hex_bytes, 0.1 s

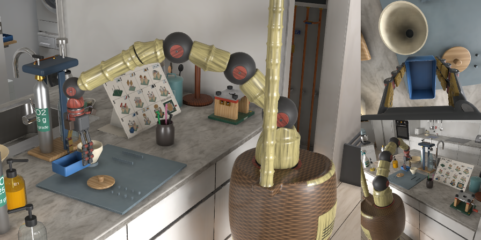R -388 907 1933, 0 100 0, 79 0 -61, 77. Base. Camera 990, 0 36 93, 100 0 0

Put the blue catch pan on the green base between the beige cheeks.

7FE8007B3800800800732800800800
